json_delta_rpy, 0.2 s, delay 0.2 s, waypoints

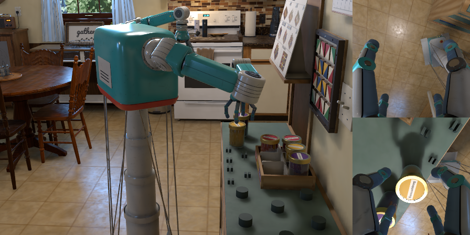R 369 -258 145, 0 0 -100, -68 74 0, 89, tips 0 -51 123, 51 0 123, 0 51 123, -51 0 123. L 390 341 319, 0 0 -100, 53 -85 0, 126, tips 0 73 123, 73 0 123, 0 -73 123, -73 0 123. Base. Camera -527 -1585 687, 39 86 -32, 91 -42 -2

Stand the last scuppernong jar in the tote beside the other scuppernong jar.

{"right": {"position": {"x": -2.2, "y": 18.5, "z": -7.8}, "rotation": {"roll": 0.2, "pitch": 0.5, "yaw": 2.0}, "thumb": {"thumb_x": 0.0, "thumb_y": -0.2, "thumb_z": 0.0}, "index": {"index_x": 0.4, "index_y": 0.0, "index_z": 0.0}, "middle": {"middle_x": 0.0, "middle_y": 0.0, "middle_z": -0.1}, "ring": {"ring_x": -0.5, "ring_y": 0.0, "ring_z": -0.1}}, "left": {"position": {"x": 0.6, "y": 0.0, "z": -0.4}, "rotation": {"roll": 0.0, "pitch": 0.1, "yaw": -0.7}}, "base": {"forward": 0.0, "left": -0.1, "turn_left": 0.0}}
